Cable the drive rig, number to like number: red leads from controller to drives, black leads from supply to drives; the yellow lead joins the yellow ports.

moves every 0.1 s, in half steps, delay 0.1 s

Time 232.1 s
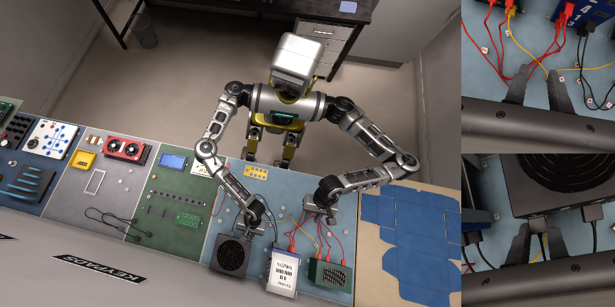C570 R506749245489589456403500524023e466692323 L568726262491590457403501522028e642689305

hold
hold
R491500468489502501500
R489500466
hold
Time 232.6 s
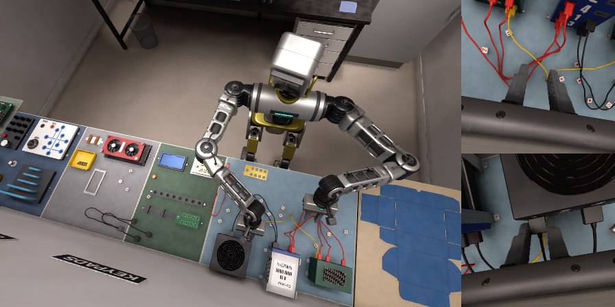C570 R506749245489589457403500524023e466692323 L568726262491590457403501522028e642689305

hold
R491500474492502500500
R494500484494502500500
R496500493496502499500
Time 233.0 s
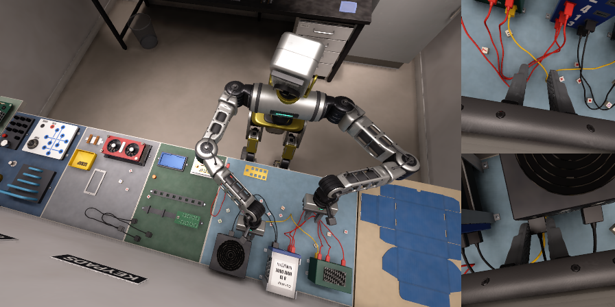C570 R506749245489590457403500524023e466692323 L568727261491590457403501522028e642689305

R498500499498502499500
R498500499500502500500e499492502
hold
hold
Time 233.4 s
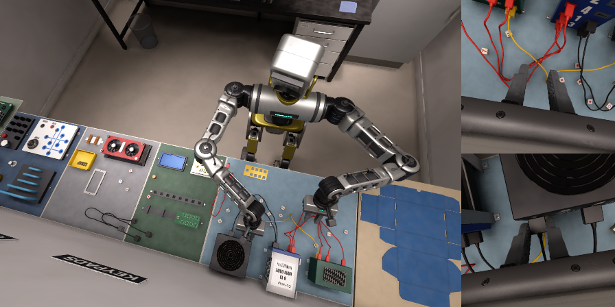C570 R506749245490590457403500524023e465691323 L568727261491590457403501522028e642689305

hold
hold
R499500502500500500510
R498500501500500500505
R500500500
